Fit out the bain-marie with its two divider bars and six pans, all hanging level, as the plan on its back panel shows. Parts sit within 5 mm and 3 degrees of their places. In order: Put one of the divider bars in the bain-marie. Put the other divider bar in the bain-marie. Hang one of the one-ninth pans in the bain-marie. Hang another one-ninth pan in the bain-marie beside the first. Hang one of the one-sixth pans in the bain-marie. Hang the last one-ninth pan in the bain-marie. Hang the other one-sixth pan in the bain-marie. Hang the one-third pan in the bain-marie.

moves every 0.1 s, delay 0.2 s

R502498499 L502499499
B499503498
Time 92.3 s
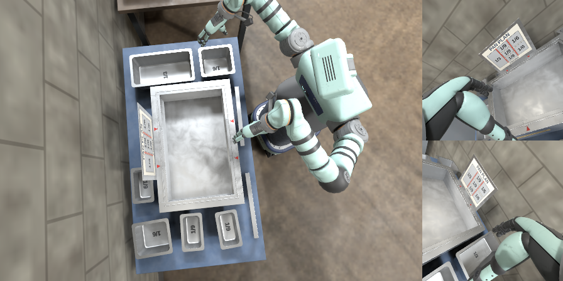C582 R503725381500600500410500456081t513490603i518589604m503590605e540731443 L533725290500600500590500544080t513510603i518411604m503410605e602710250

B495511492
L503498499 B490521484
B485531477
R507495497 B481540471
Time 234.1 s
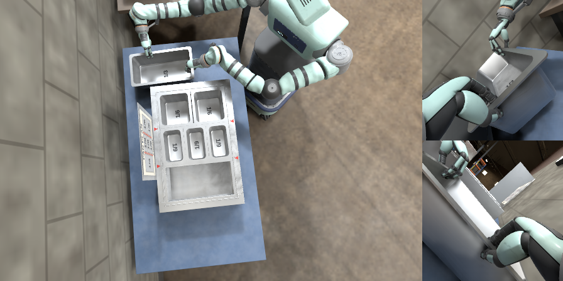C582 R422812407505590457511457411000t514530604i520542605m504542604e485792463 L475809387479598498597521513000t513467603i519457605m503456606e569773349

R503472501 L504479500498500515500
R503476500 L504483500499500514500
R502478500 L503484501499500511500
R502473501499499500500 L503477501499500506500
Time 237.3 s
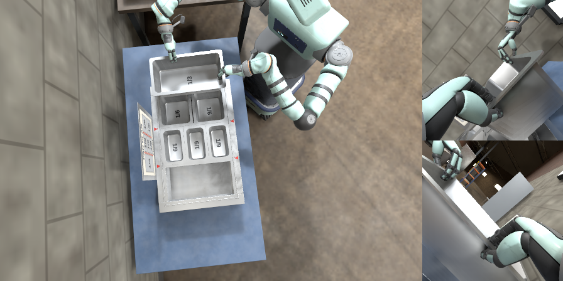C582 R459769381506590457512456411000t514530604i519542605m504542604e482768480 L512769361453588494588547511000t513468604i516457604m503457606e600761311

hold
B502501502
B509504508
B519510517
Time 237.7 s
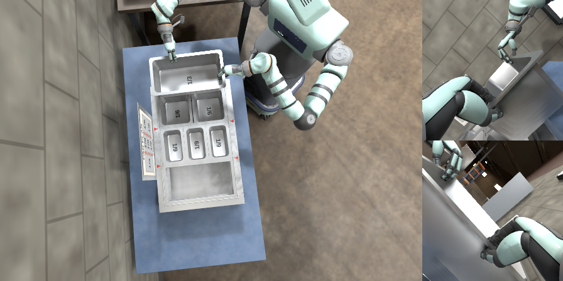C582 R459769381506590457511456411000t514530604i519542605m504542604e482768480 L512769361453588494588547511000t513468604i516457604m503457606e600761311

B530516528
B540521537
Ri497488495 B548525543
B552528547
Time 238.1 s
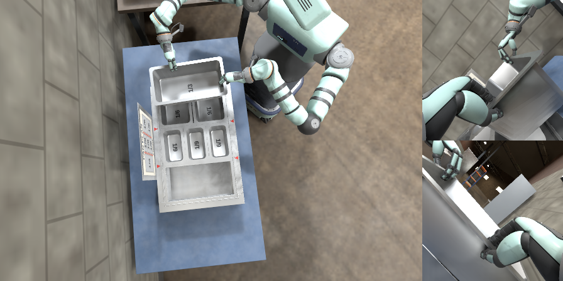C582 R460769366508590456516456412000t514530604i519542605m504542604e477768464 L514768349454588491587547516000t513468604i516457604m503457606e604761302

B554530550
L503496503499500501500 B554529550
B551527547
Lt500484493 B545524541
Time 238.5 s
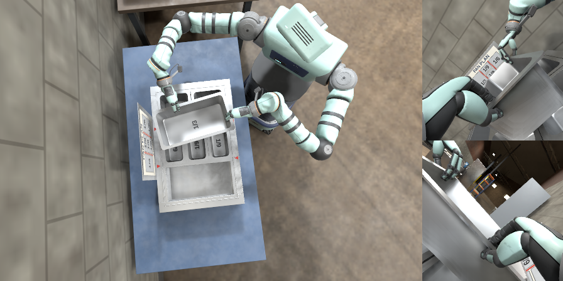C582 R465769318514590459528456415000t514530604i518543606m504542604e469768420 L521769309456588485584547528000t513468604i516457604m503457606e617761277

L502497504 B538521534
B529515526
B518509517
hold
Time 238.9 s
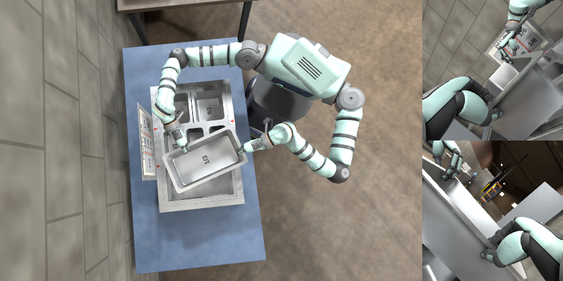C582 R476769277519590461539457419000t514530604i518543606m504542604e466768380 L532769275457588480579547538000t512467603i516457605m503457606e631760256

hold
hold
hold
Lt500485494m501510494
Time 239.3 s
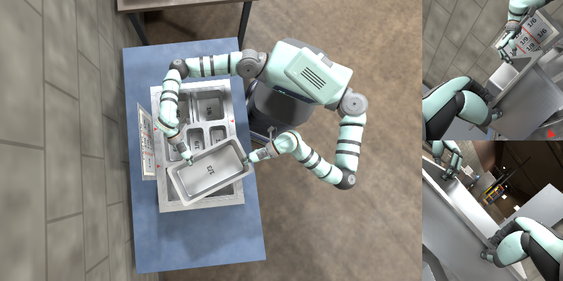C582 R480769269520590461542456420000t514530604i518543606m504542604e466768371 L536769269458588478578548541000t512467603i516456605m503457606e635760252

hold
hold
hold
hold
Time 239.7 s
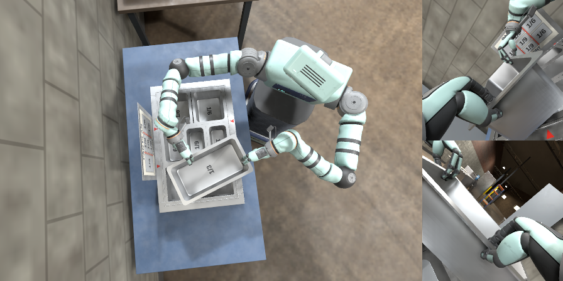C582 R479769269520590461542456420000t514530604i518543606m504542604e466768370 L536769269458588478578547541000t512467603i516457605m501457606e635761252

R501497502499500499500
R501497500500501500500 L501498498500501500500
R499497498500504500500 L498499489500504500500
R496497497499508500500 L496499480500508500500
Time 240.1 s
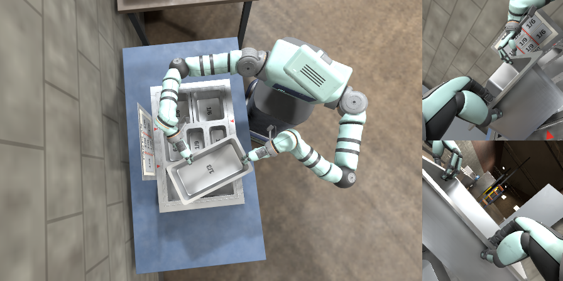C582 R479769270521590461541456420000t514530604i518543606m504542604e466768371 L536769269458588478578547540000t512467603i516457604m501457606e635761252

R495498496499512500500t504522491i498488495 L492499472500512501500
R493498495499514500500 L489499466499514501500
R493499494499514500500 L488500463499515501500
R494499493499514500500i500489495 L487499464500514501500
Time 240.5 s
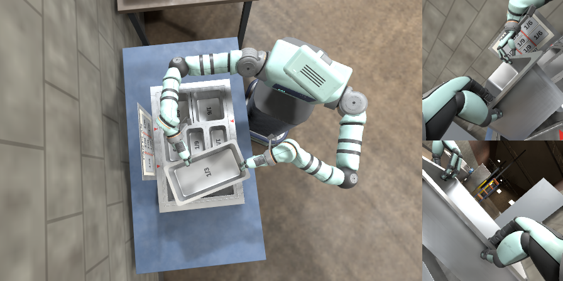C582 R477769268515590459532456416000t514530604i518543606m504542604e466766372 L533769261456588484583547531000t511468603i516457604m501457606e639763251

R495498494499513500500 L488498469500512501500
R497497496499510500500 L491498477499509501500
L496498489499505501500
R501496501t503521491i499490496m500494497
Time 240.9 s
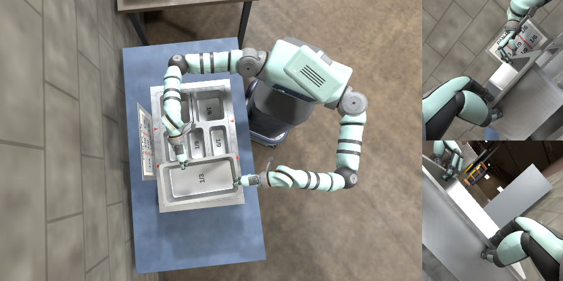C582 R473770264506590457514456411000t514531604i517543605m504543604e466763373 L526770246454588494587547513000t512468603i516457604m501457606e638763252

Lm503511493
hold
hold
Lt500485494m500509495
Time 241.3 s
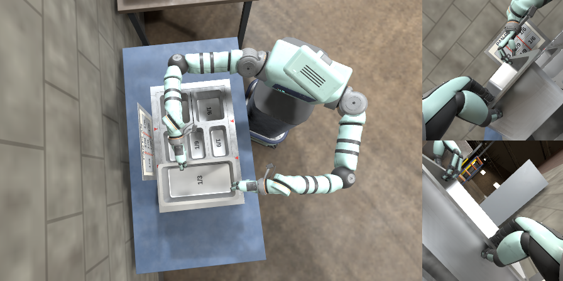C582 R472770263505590456510456411000t514532604i516543606m504543604e466763373 L525770243453588495588547509000t512467603i516457604m502457606e636764252

L502497501
hold
hold
R502498501 L502499501
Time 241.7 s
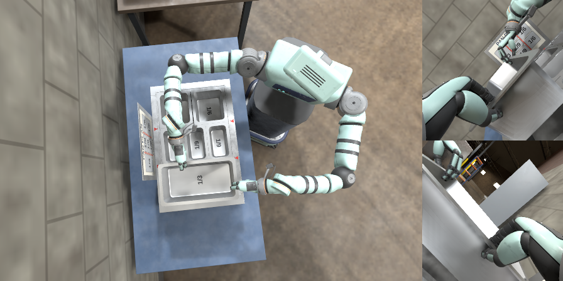C582 R472770263505590456510456411000t514532604i516544606m504543605e466763373 L525770243453588495588547509000t512468603i516457604m504457606e636764252

R501508499 L502508500500499500500
R500518497500500499500 L501517499
R500523498500500498500 L501520499500499499500
R502524501499500497500 L502520501500500498500
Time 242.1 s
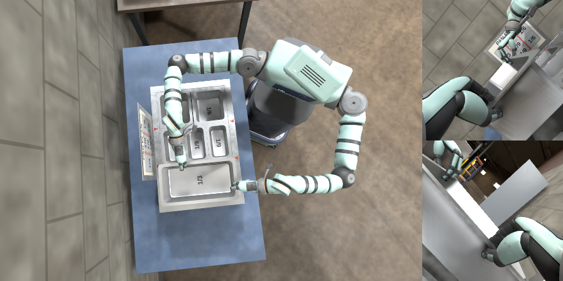C582 R472772263505590456510456411000t514532604i516544606m504543605e466764373 L525772242453588495588547510000t512467603i516457604m503457606e636765252

R503524503500500497500 L504519503500500498500
R504523503500500498500 L504519503500500498500
R504522502500500498500t502520491m500493496 L504519502500500498500
R504520502500500498500 L504517502500500498500
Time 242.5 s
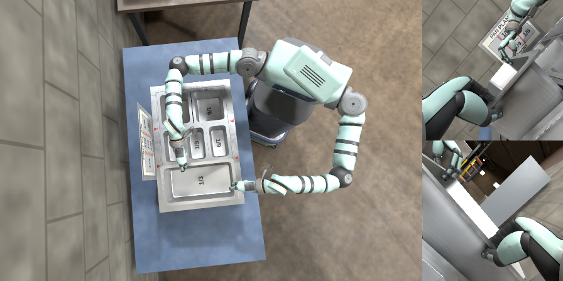C582 R472784262508590457509456410000t513532604i516544606m504543605e466769374 L525782242456590495589545510000t512468603i516457604m503457606e637769252

R503511501 L503510501
R502502501 Lm501510494
hold
hold
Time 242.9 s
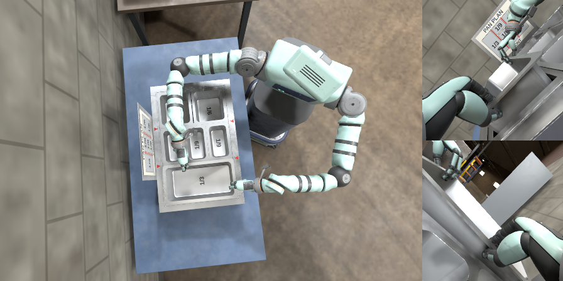C582 R473793263511590457508456410000t512532604i516543606m503543604e467774375 L525790243458591495590542510000t511467603i516456605m503457606e637773253

Rt502510496i500495498m501496498 L504496501
R502496502t500499500i500499500m500499500
R502495503i500501500m500501500 L504496501
R502495503t500499500i500501500m500502500
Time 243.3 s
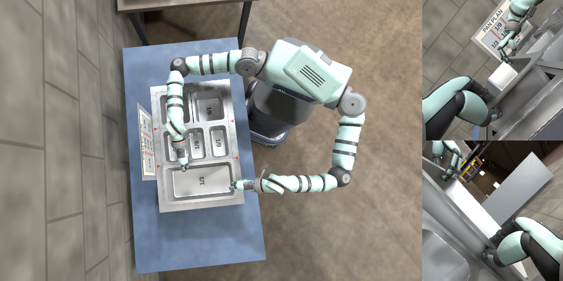C582 R473793263511590457508456410000t513531604i516544606m503543605e467774375 L525790243458591495590542510000t511467603i516456605m502457606e637773253

R502495503t500498500i500503500m500502499 Lm503511493
R502495504i500502499m500503499
Rt500492500i500507498m500509500
R502496503t500487500i500516498m500511500
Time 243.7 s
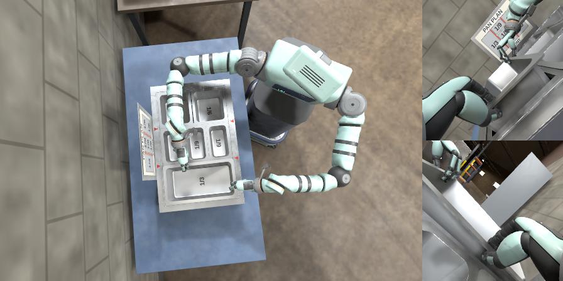C582 R473792263511590457508456410006t512528604i516547607m503546605e467773376 L525790243458591495590542510000t511467603i516456605m501457606e637773253

R502496503t501489500i501514498m500511501
R502496502t500496500i501508499 L504496500
R502496502t500501500i501501500 L505499500
R503494502m500501500 L505502501
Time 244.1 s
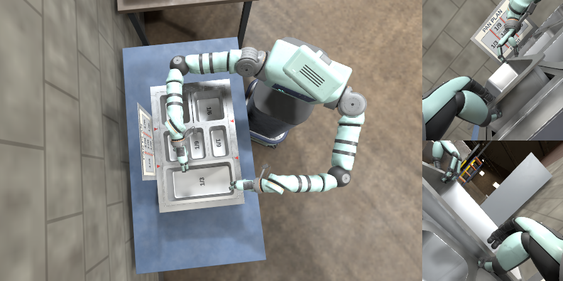C582 R473792264510590457508456410030t513517604i516560605m503558605e467773376 L525790243458591495590542510000t511467603i516456605m501456606e637773253

R503484502t500502500 L504503501
R502473502 L504504500t500490496i500509496m503510494
R502468502 L505500500t500497499i500503499m501503499
R502470502 L505496501t500501500i500499500m500499500
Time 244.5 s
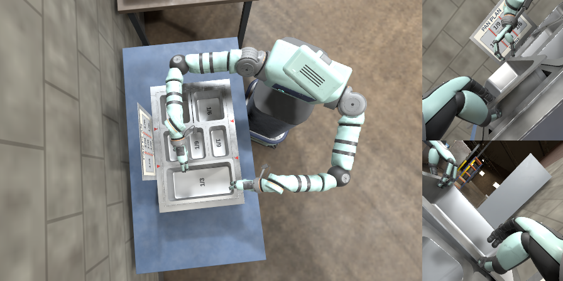C582 R473787265510590457508456410028t513519604i517560605m503560605e467771377 L525793243458591495590542510000t511467603i516456605m501456606e637775253

R502480502 L505494501i500499500m500499500
L505494501t500502500i500499499m500499499
L504495501t500503500i500500499m500500498
L503495501t501506500i500497499m500495499
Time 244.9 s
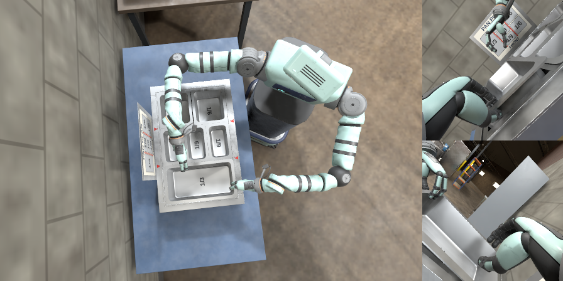C582 R473778265510590457508456410028t513519604i517560605m503560605e466766376 L526793243458591495590542510004t511468603i516452606m500452607e638775253

L504494501t501514500i500490499m501489498
L504494501500500500500t502515500i501488499m503489497
L503496501t502509500i501493500m503493499
L502497501t501501501i501498501m502498501
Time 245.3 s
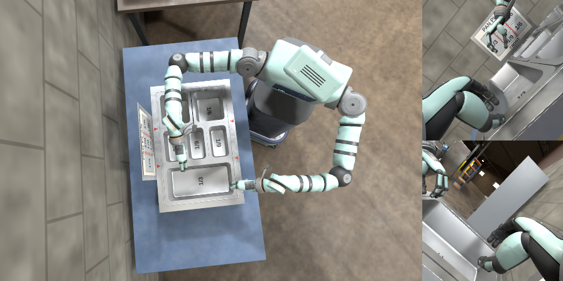C582 R473778265510590457508456410028t513519604i517560605m503560605e466766376 L527792243458591495590542510022t511479604i516445605m500444605e639775253

L502497501t500496501
L502495501
L503484501i500501500
L503473501
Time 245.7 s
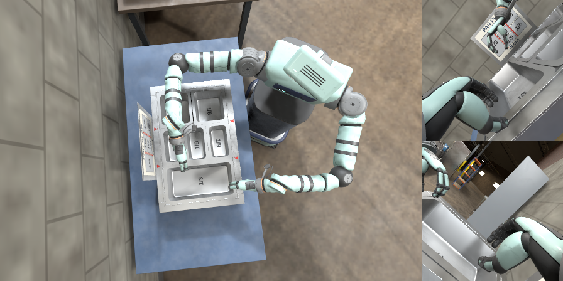C582 R473778265510590457508456410028t513519604i517560605m503560605e466766376 L528791243458591495590542510030t513482605i518440605m503440606e639774253

L503469502
L502470501
L502481501
hold
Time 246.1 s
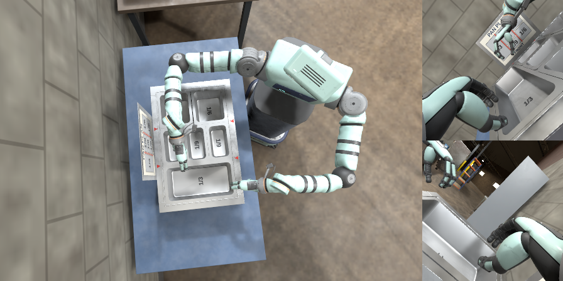C582 R473778265510590457508456410028t513519604i517560605m503560605e466766376 L528780243458591495590542510027t513481605i518441605m503440606e639769252

hold
L501498501
hold
L501498501
R501494501t500493500i501506500m500506500 L505496501t500505500i500495500m500495500
R501488501t500488500i501512500m500512500 L513492502t500511500i500489500m500490500
